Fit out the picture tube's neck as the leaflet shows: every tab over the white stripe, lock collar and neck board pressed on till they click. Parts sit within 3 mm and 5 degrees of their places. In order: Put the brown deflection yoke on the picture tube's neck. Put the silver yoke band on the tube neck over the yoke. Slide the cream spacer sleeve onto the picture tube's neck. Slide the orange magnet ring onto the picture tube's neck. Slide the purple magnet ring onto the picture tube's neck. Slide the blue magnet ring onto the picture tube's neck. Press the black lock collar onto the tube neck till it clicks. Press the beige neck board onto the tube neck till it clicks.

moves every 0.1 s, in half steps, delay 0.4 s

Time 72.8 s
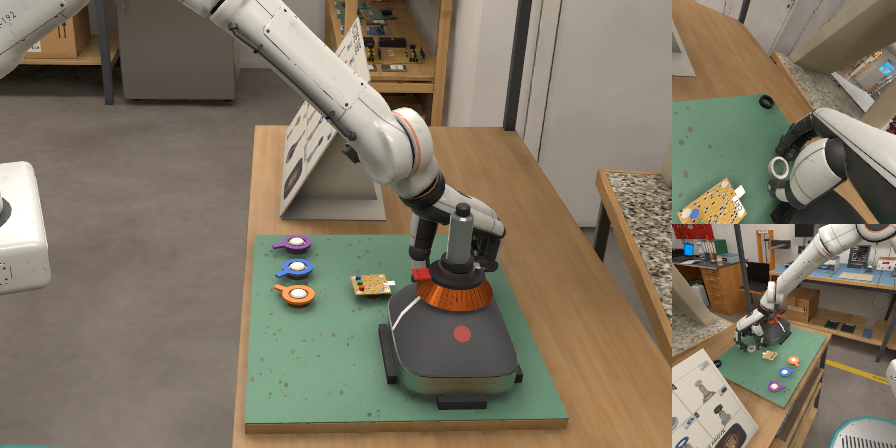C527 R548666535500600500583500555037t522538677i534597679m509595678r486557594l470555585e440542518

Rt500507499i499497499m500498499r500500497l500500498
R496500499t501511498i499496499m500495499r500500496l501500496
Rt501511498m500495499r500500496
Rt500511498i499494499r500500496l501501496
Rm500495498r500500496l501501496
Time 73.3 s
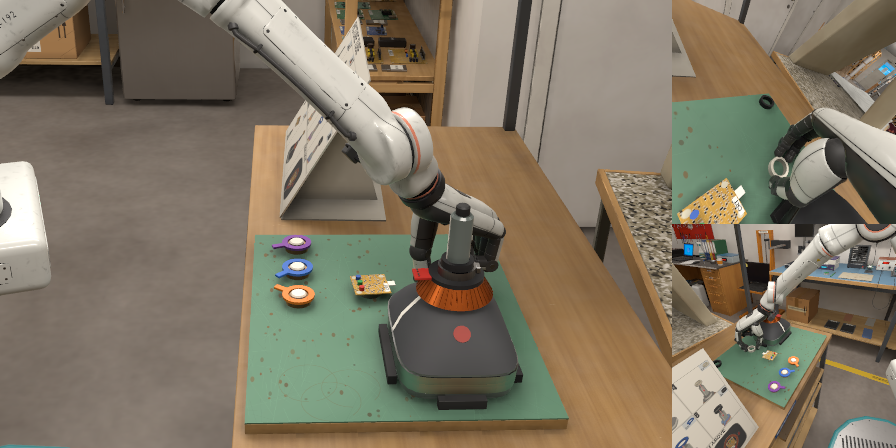C527 R548666535500600500583500555033t522538676i534592678m509593678r486557594l470555585e440542518

Rr499500496
Rr499501496l500501497
Rr500501496l500501497
Rt500509498i499495499r500501496l500501497
R498494500t500508498r500501496l500501497
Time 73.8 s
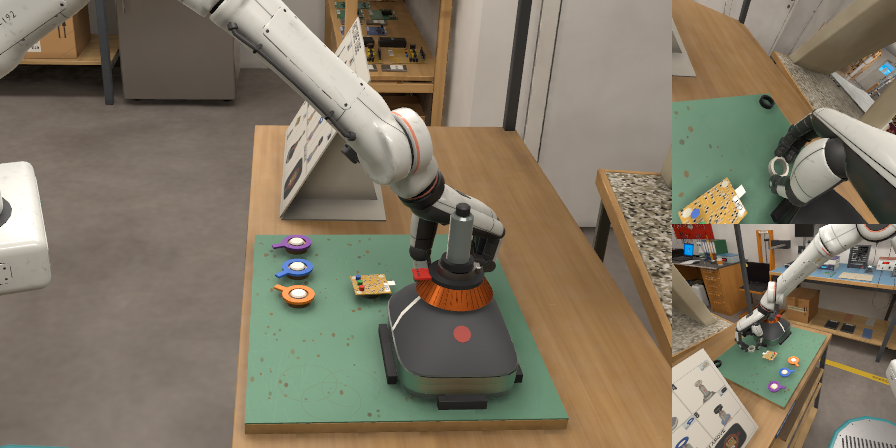C527 R548666535500600500583500555031t522540677i534592678m509592678r486557587l470556578e440541518

R498476500i499496499m499496499
R498452498t500507499r499502498l500501498
R498426490500502500500i500497499m500497499r499502499l500501500
R498408480500504500500
R498398472500504500500r500501500
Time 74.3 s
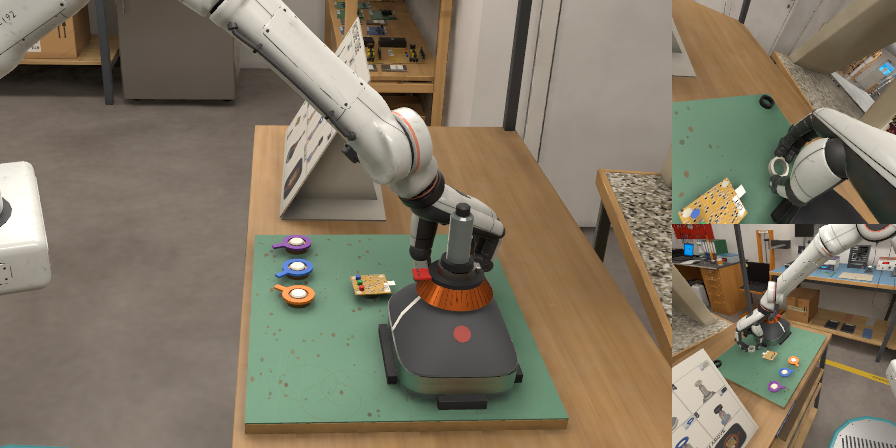C527 R548664535500600500583500555032t521539677i534592678m509592678r486558581l469558573e439540518

R497398466500504502500
R495398460498504502500
R496400454498504502500
R495406448500506502500
R495410442500506502500
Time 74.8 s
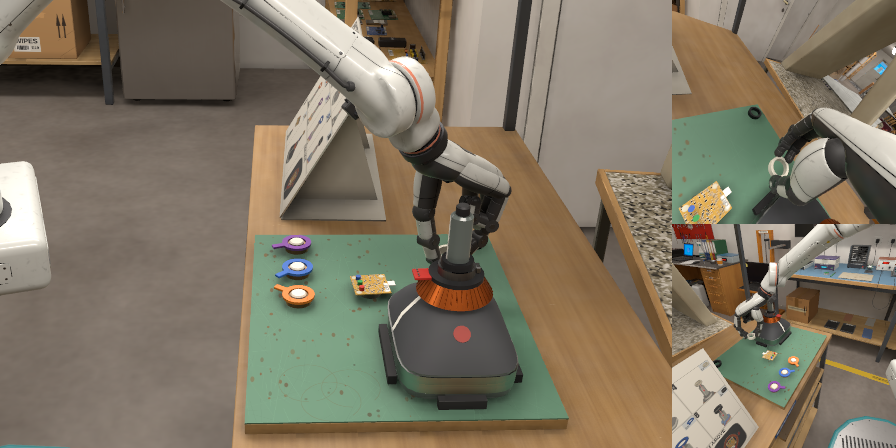C527 R548640529501600500585499553032t521539677i534592678m509592678r486560581l469559573e430530517

R494414434500504502500
R494420426500504502500
R493440420498504502500
R494456417498504500500
R494486434
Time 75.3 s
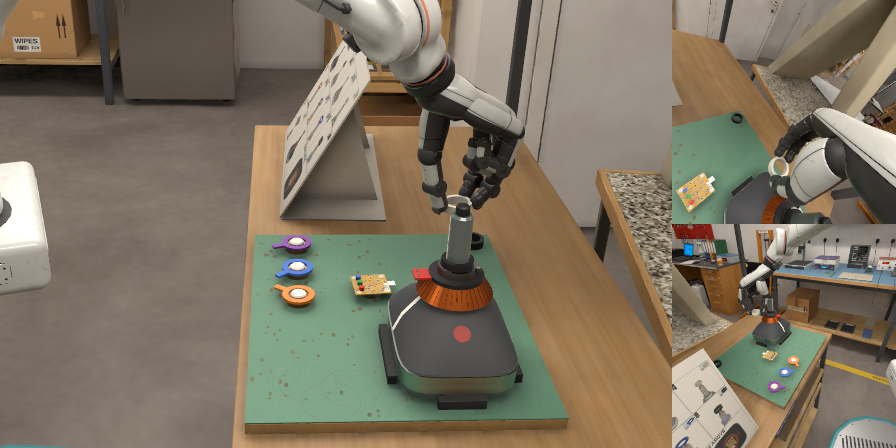C527 R547617516501600500587499549032t521539677i534592678m509592678r486560581l469559573e422524513

R495508458
R498512480
R497504495
R496498499500502500500
hold
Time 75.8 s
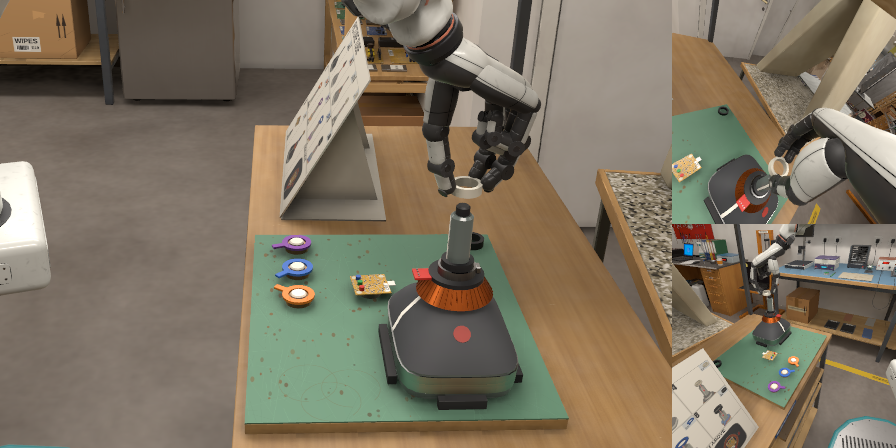C527 R545607497500600500589500546032t521539677i534592678m509592678r486560581l469559573e421525507

hold
R496508501498500502500
R496518501
R496520501t501507498r500500501
R496516501
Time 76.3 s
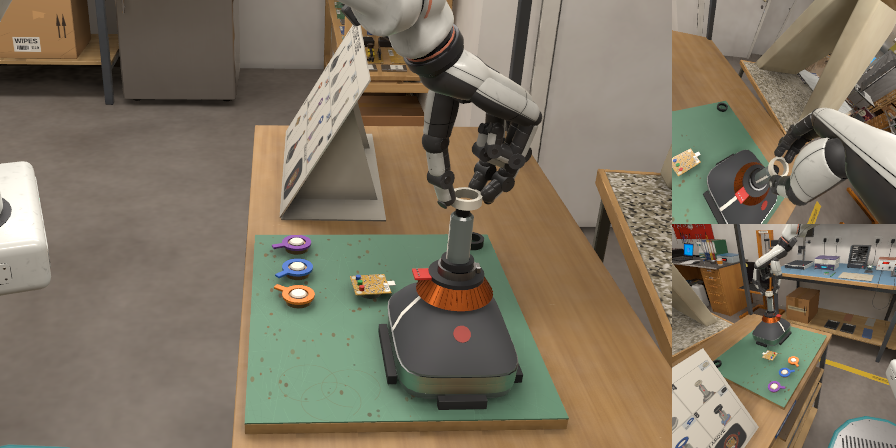C527 R545608495500600500589500546032t521539677i534592678m509592678r486560581l469559573e421525506

R496516501
R498520500
R498530500
R496540501
R496544501
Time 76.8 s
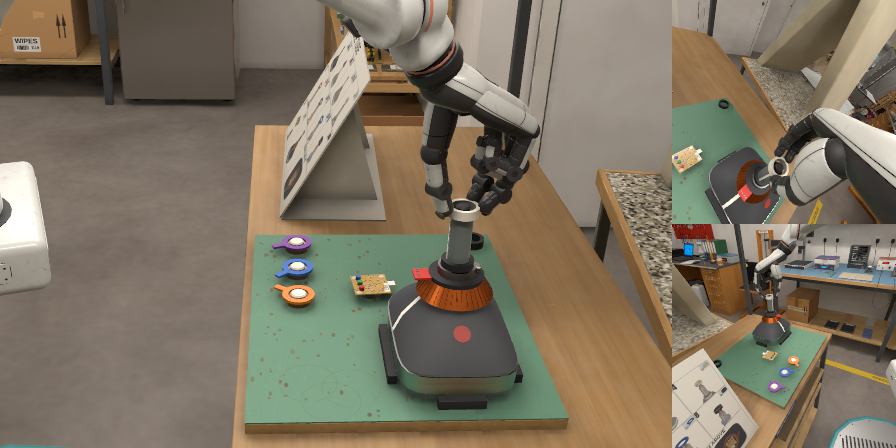C527 R545613495499600499589501546032t522539677i534592678m509592678r486560581l469559574e422526506

R498542500
R496534501
R496524501
R498510500
hold
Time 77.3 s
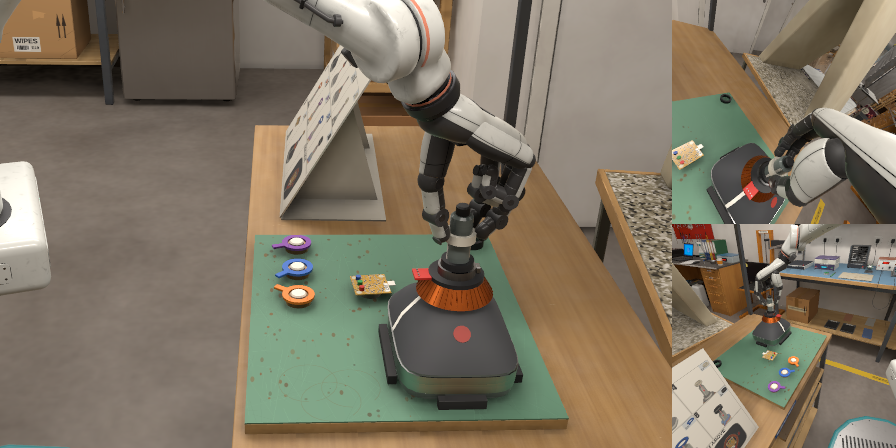C527 R545623495499600500589501546032t522539677i534592678m509592678r486560581l469559574e425528505

hold
Rt501506499i500498499m500498499
Rt500502500i500499500m500499500
Rt500499500i500501500m500501500
Rt500499500i500501500m500501500
Rt500498500i500502500m500502500
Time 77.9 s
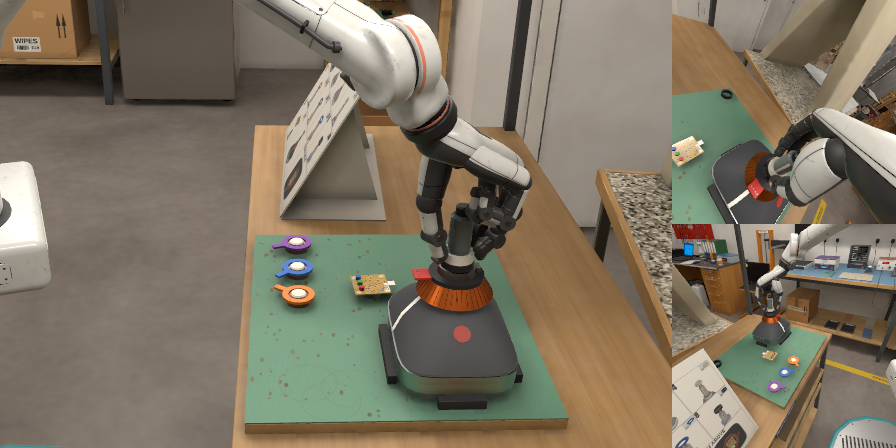C527 R545628495499600499589501546035t522537677i534593678m509593678r486560581l469559574e426529505

R496494501t500498500i500503500m500503500
R496474501t500494500i500507500m500506500r500499502l500499502
R498448500t500491500i500511500m500510500r500500505l501497504
R498426500t500493500i499509500r500500506l500499504
R496418501r500499505l501497505
R485432507r500499503l501497504
R471452517500502502500r500500503l501498504
R448482532r500500503
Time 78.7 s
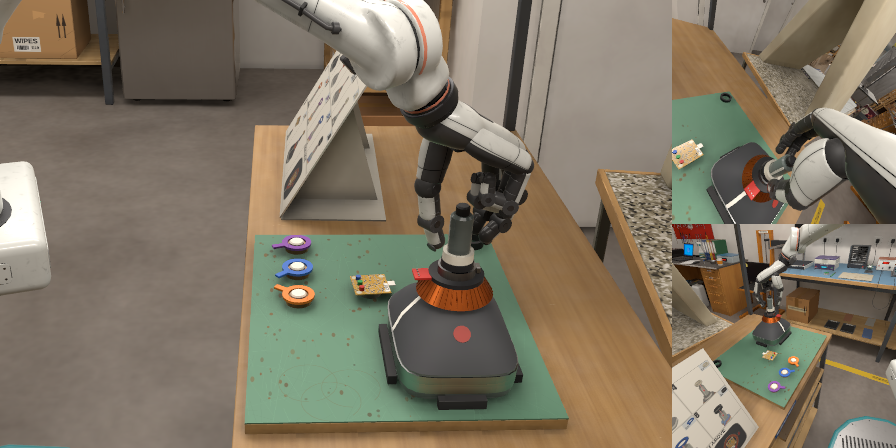C527 R545618495499600500589501546053t522529677i534604678m509603678r486560586l469557577e423527506

R430506544500502500500r500500503l501500502
R422530548l501500502
R422544548500502500500r500499502
R424556545l500501501
R427560542500502502500l500501501
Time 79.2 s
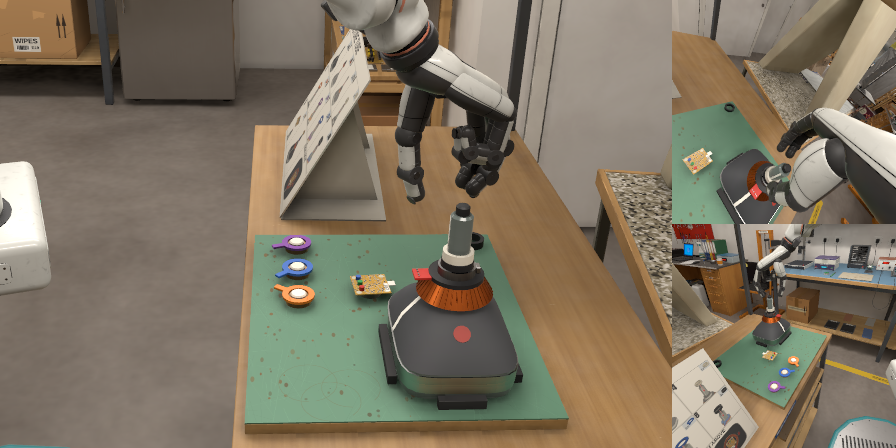C527 R533610503500600500590501544055t521528677i533605678m509605678r486559592l470554583e412518510

R431564540500502502500r500499501
R437566538500502500500
R437572538500502500500
R440574536500502500500
R442578533500502500500
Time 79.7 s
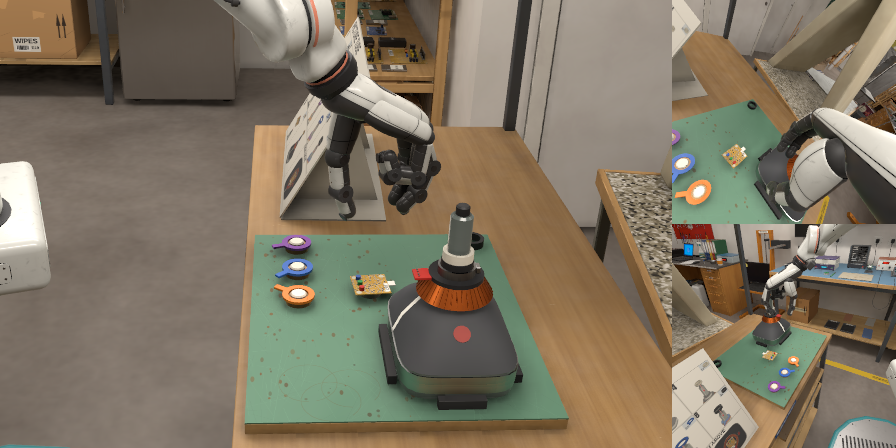C527 R515624513500600500591500542055t522528677i533605678m509605678r486558593l470555584e399512516

R447578530500502500500
R453578527500502502500
R460574523
R473562516502502500500
R481550508
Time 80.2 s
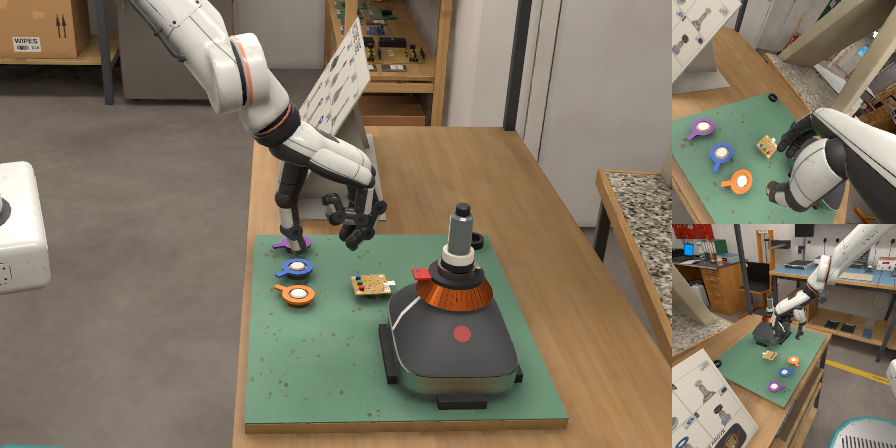C527 R500646523500600499592500540055t522528677i533605678m509605678r486557594l470555585e397511518

R490528502
R496508501
hold
hold
hold
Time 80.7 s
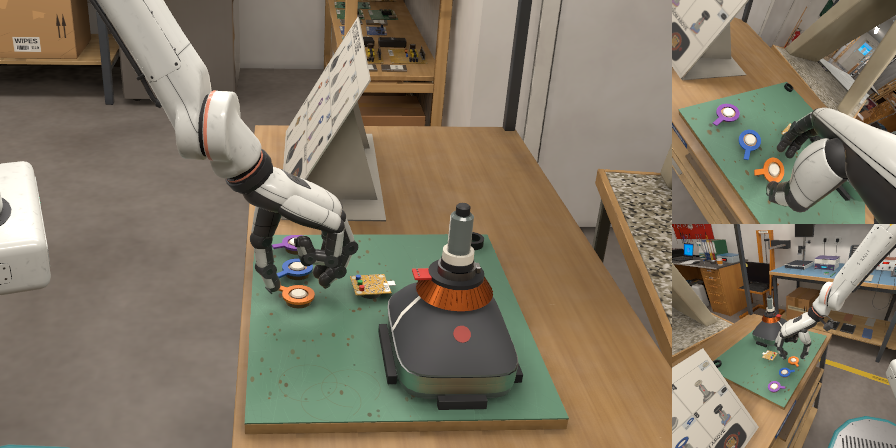C527 R493662527499600500592501539055t522528677i533605678m509605678r486557594l470555585e405514518

hold
R500498500
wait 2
R502508500
R502518500
R500520500
R498518500
R498512500
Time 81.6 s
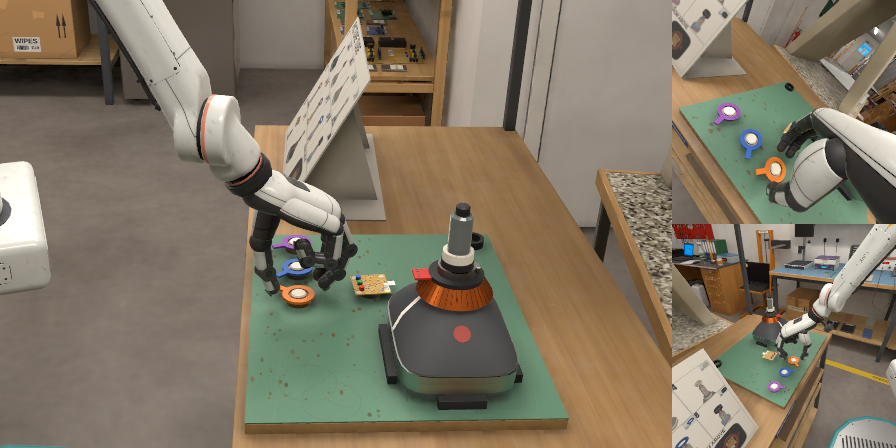C527 R493662527500600500592500539055t522528677i533605678m509605678r486557594l470555585e405514518

R498506498
R498502498
hold
Ri500499500
hold
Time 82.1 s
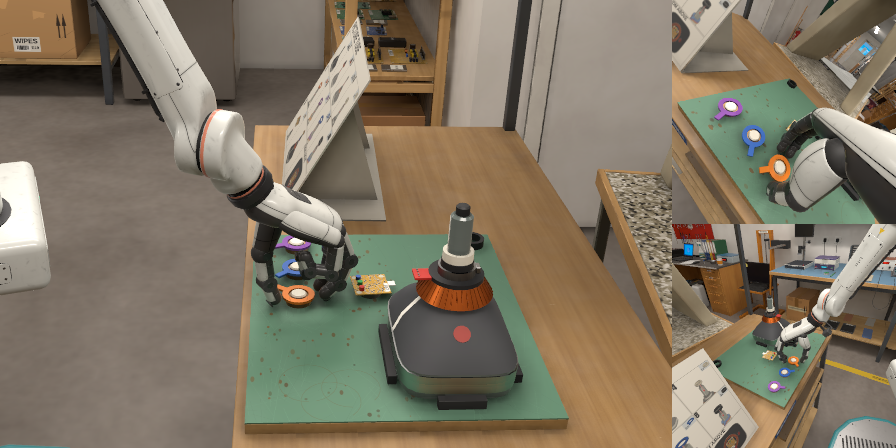C527 R493666527500600500592500539055t522528677i533605678m509605678r486557594l470555585e409516517

Rt500504500i500497500m500497500
Rt500506500i500494500m500495500
Rm500495500
Rt500505500i500494500m500495500
Rt500505500i500494500m500495500
Rt500505500i500493500m500495500
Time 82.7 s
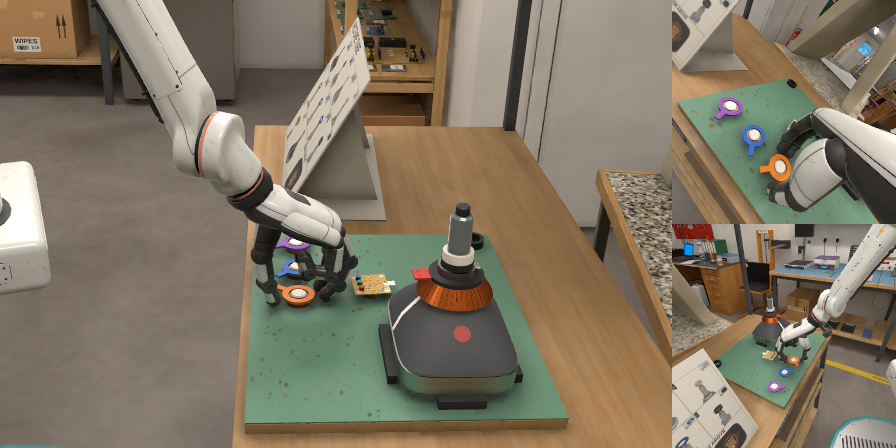C527 R493666527500600500592500539053t522530677i534605678m509603678r486557594l470555585e409516517

Rt499500500i500493500m500500499
Rt500503499i500497499m500498499
Rt501515496i499492497m500493497r500500498l500500498
Rt502529492i498487496m499487496r500500496l501500496
Rt503536488i497483495m499483494r500500496
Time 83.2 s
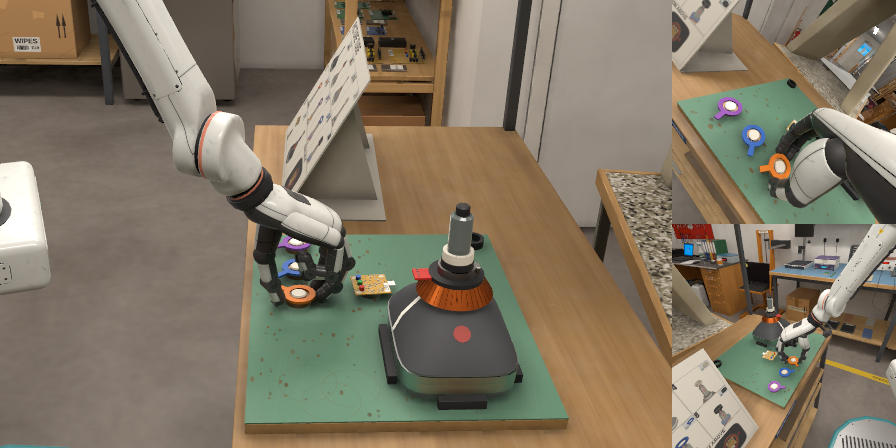C527 R494666527500600500592500539042t522535677i534598679m509598679r486557594l470555585e409516517

Rt503535489r500500496l501501496
R500498500r500500496l501501496
Rt504533490r500500496
R500494500r500501496l500501497
R500478500r499501496l500501497
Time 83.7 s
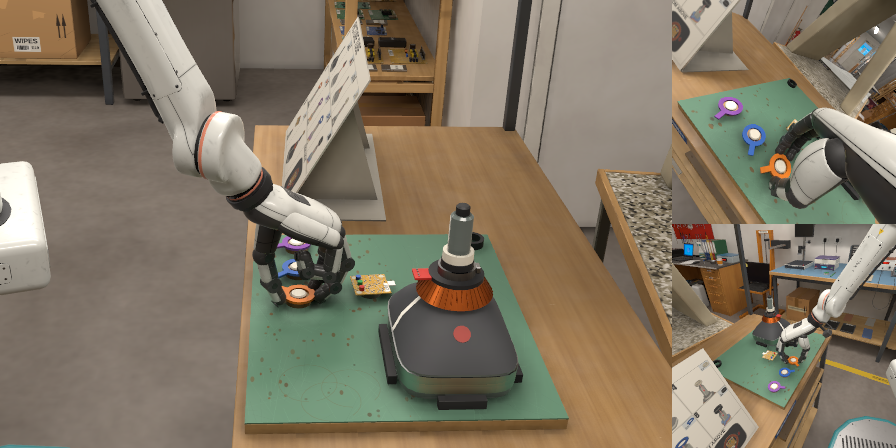C527 R493667527500600500592500539038t521537676i534596678m508597677r486557589l470556580e409516517

R502458500
R507442496500496500500r499501496l500501497
R514436491500490500500
R518436488500488500500
R527430484500484500500i498483496r500502498l500501499
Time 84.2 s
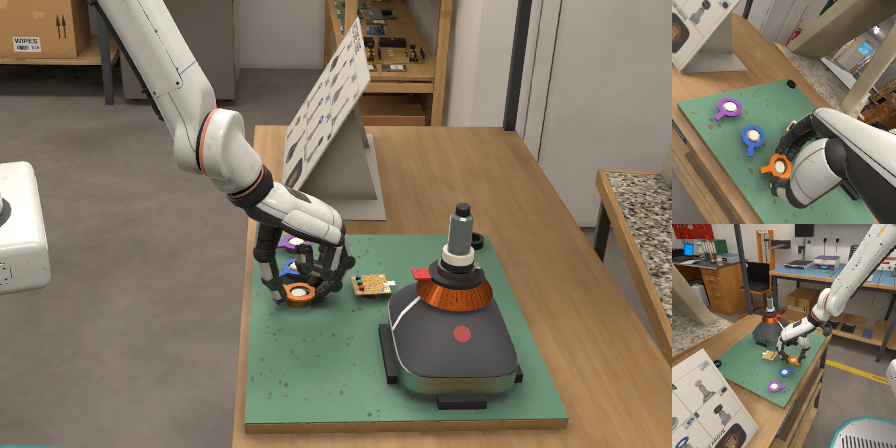C527 R494663527500600500592500539038t521537676i534596678m508597677r486558584l470557576e405514518

R538420477500482502500
R547416469500480502500
R552416466500478502500t505533489i497483495r500502499
R557418463500476502500
R563424460500476502500
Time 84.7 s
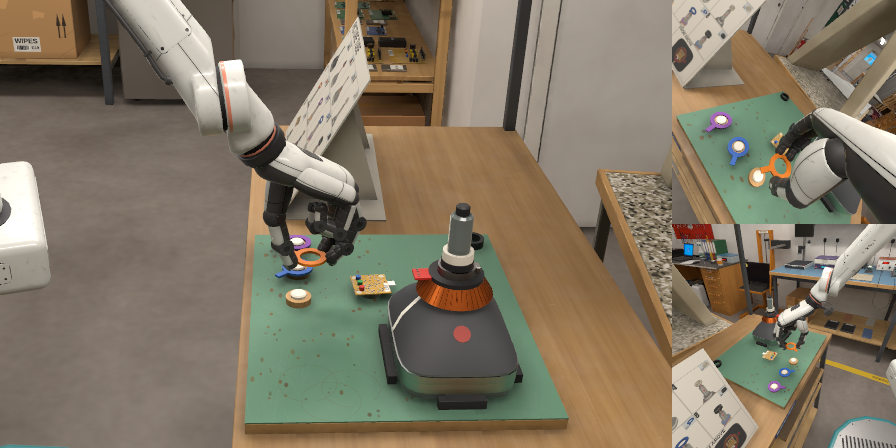C527 R499645524501600499587499549038t521537676i534596678m508597677r486559580l469559573e398511517

R568428456502476500500
R570436456502476500500
R576442453500476500500
R580450452500478500500
R578464454502482500500
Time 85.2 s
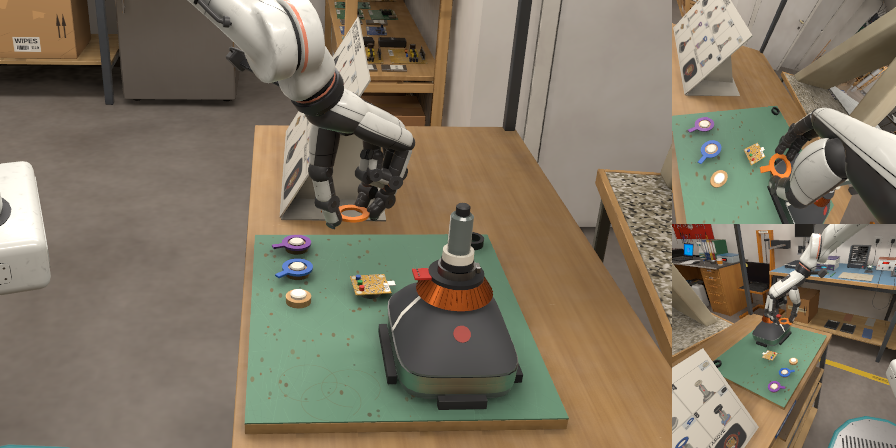C527 R517621512500600499573500569037t522538676i534596678m508597677r486561579l469559572e405515513

R573476458502484500500
R563488462500486498500
R548504469500490498500
R531510481
R513506493
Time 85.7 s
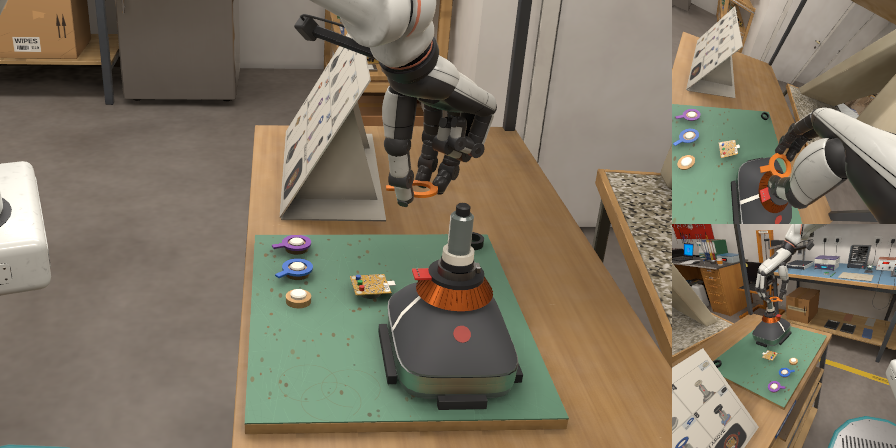C527 R535610501499600500559501581037t522538676i534596678m508597677r486561579l469559572e426530503

hold
hold
hold
R498510500500504500500
R498520498502508500500
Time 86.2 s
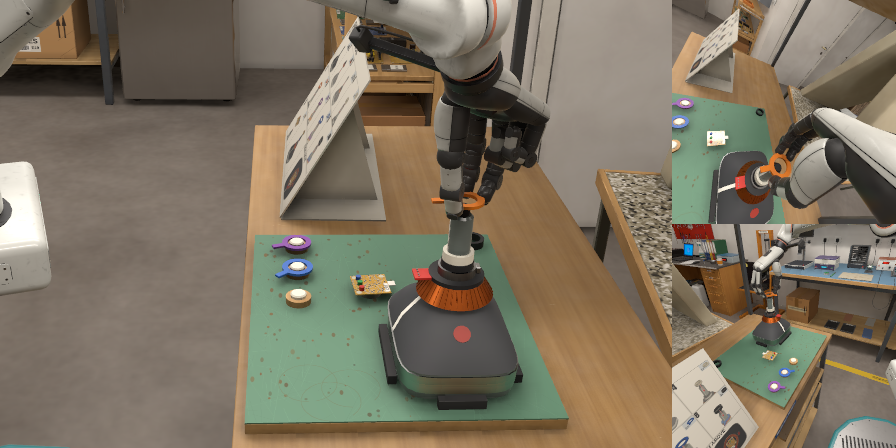C527 R545610495500600500554501584037t522538676i534596678m508597677r486561579l469559572e435540499

R496524499
R496518499500504498500
R498518500
R498524500
R498542502t502533490i497481495
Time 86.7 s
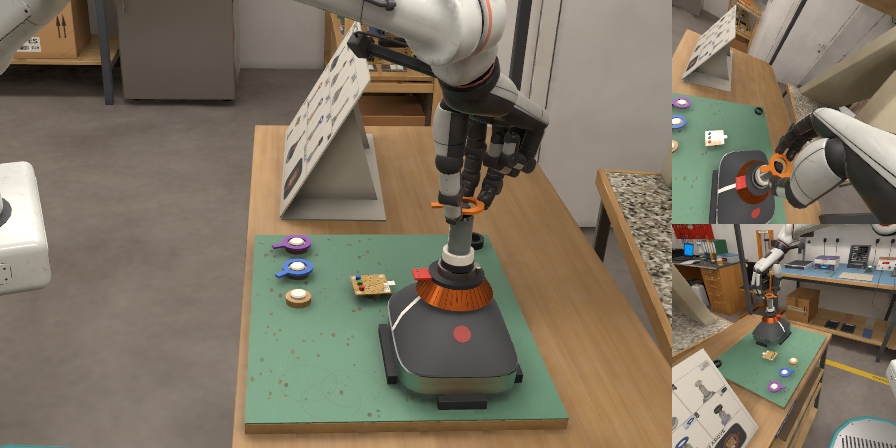C527 R545614495500600500557500582037t522538676i534596678m508597677r486561579l469559572e434539499

R498546502
R498540500
R498528500
R498514500
hold
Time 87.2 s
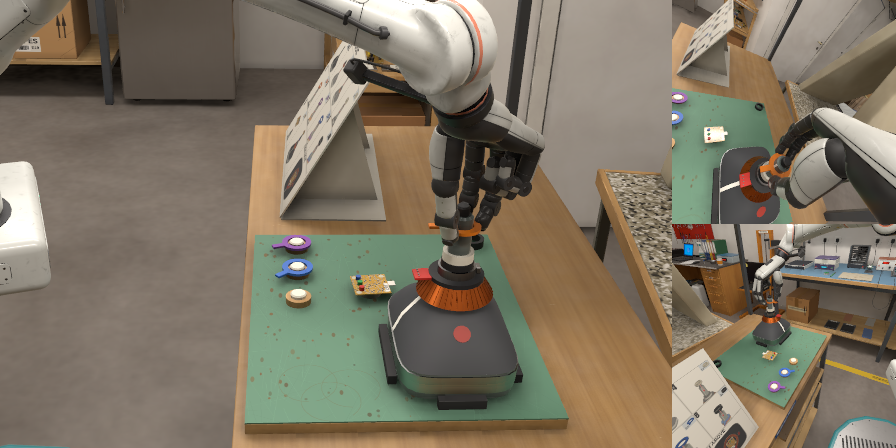C527 R545624495500600500558500582038t522537676i534596678m508596677r486561579l469559572e435540499

hold
R496498501t502526493i498487496m500489496
R496498501500498500500t501509498i499495499m500496499
Rt500499500i500501500m500501500
R498498500500502500500t500499500m500501500
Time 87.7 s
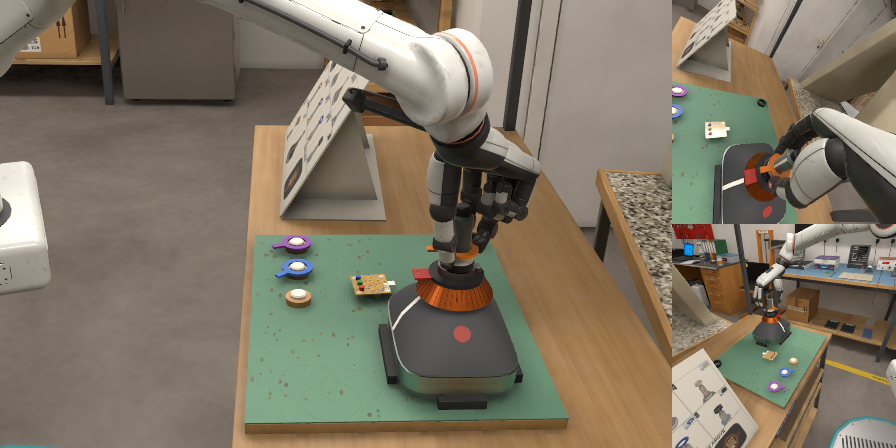C527 R545627495500600500558500582038t522537676i534596678m508596677r486561579l469559572e435541499

R496498501500502500500t500499500i500502500m500502500
Rt500498500i500502500m500502500
R498498500t500495500i500506500m500505500r500499502l500499502
R498492500t500492500i499507500m500508500l500500504
R498470500t500495500i499505500m501505500r500497508l500498504
R498446500r500498506l501497508
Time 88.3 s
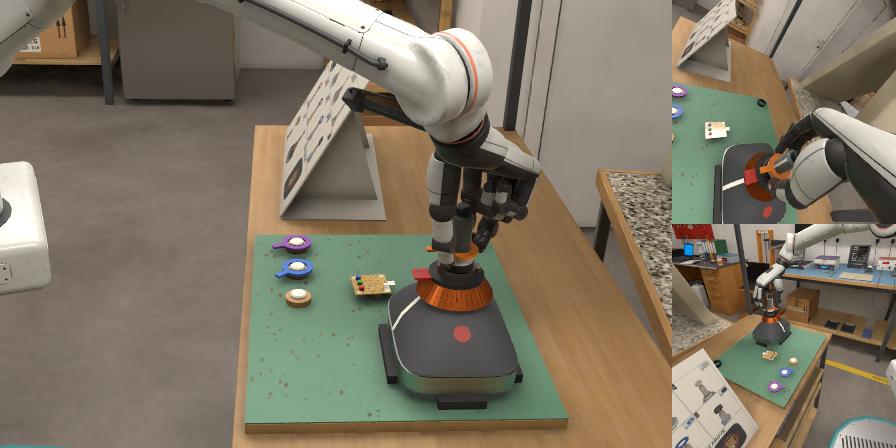C527 R545627495500600500558500582043t521534677i534598678m508598678r486561579l469559572e435541499

R498428500500498500500r500496506l501498505
R495426505500496500500r500497505l500501504
R484442520500496500500r500498504l501500502
R469470537500496502500r500500503l501500502
R454496559500496502500r500501502
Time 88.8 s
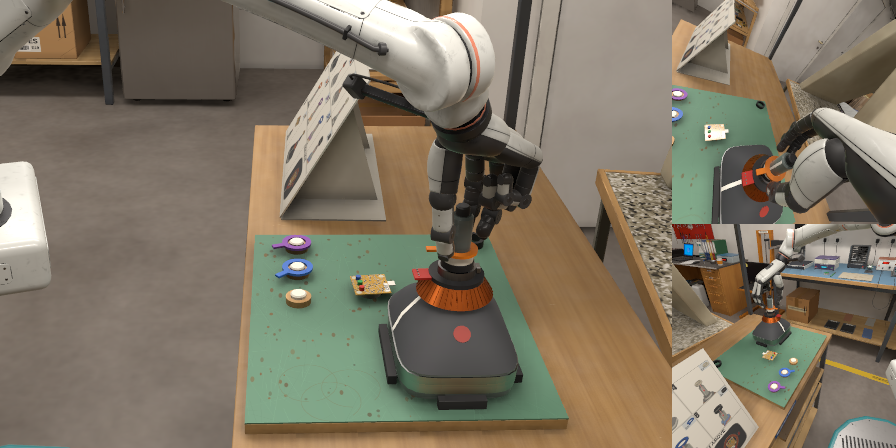C527 R545620494500600500558500582056t521528677i533605678m509605678r486558587l469556579e434539499

R441512576500494500500r500501502l500499502
R434526584500492500500
R434534582498492500500r500501502
R435540580500492502500
R435544580500492502500l501500500
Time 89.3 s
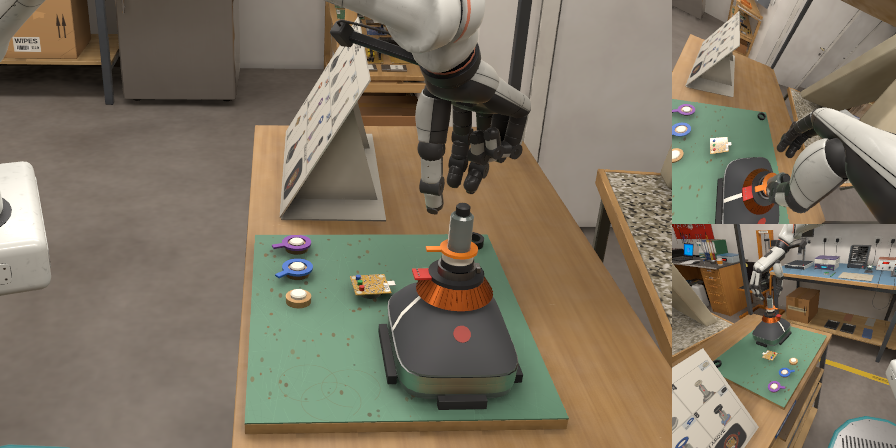C527 R538611504500600500554500584056t521528677i533605678m509605678r486556592l470556583e425528506

R439548577500492500500
R439550577502492500500
R440550574502492502500
R442552572500492502500
R442556572500492500500
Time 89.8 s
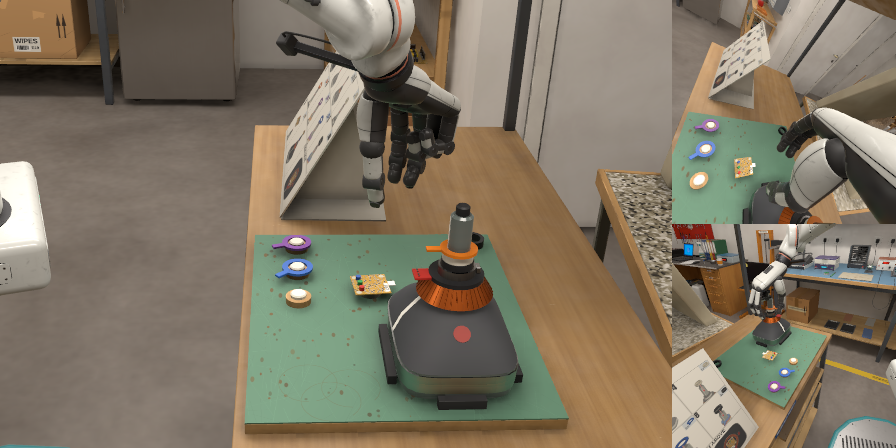C527 R521622527500600499548501588056t521528677i533605678m509605678r486557594l470555584e414519515

R442558570502492500500
R445560567502492500500
R445564567502494500500
R450566562502494500500
R453568557502494500500
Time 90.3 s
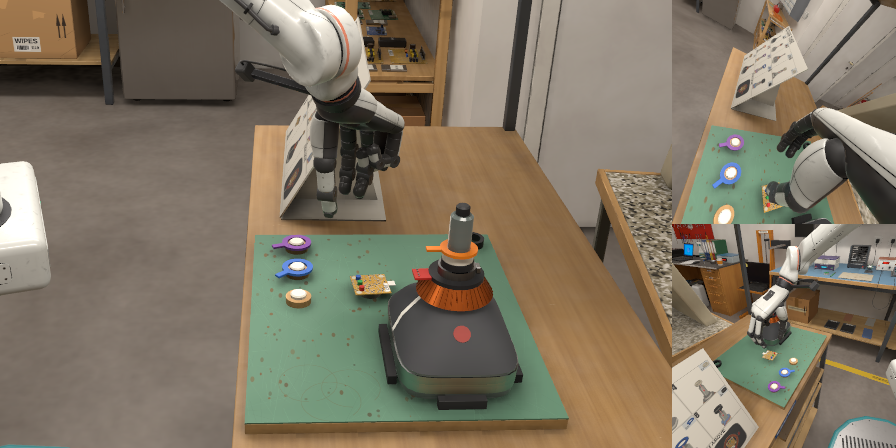C527 R505638547500600499542501591056t521528677i533605678m509605678r486557594l470555584e410516521

R467558538502496500500
R480546523
R492524508
hold
R500498498
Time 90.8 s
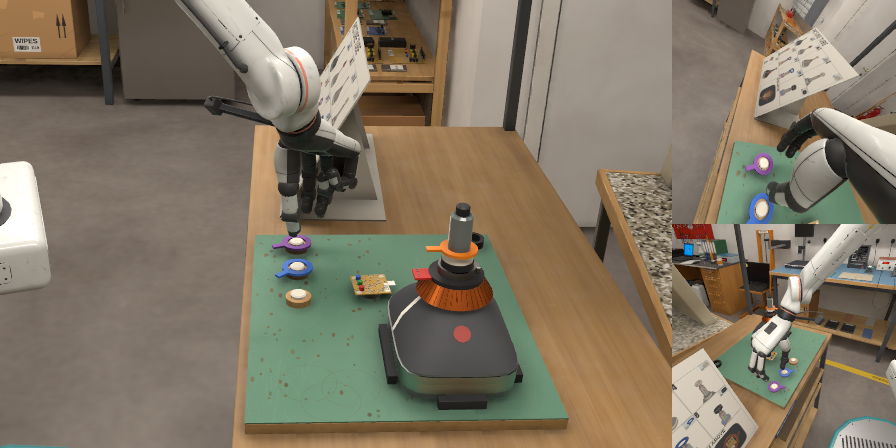C527 R492656565500600499536501593056t521528677i533605678m509605678r486557594l470555584e414518527

hold
hold
R500506502500498500500
R503516503
R502520502
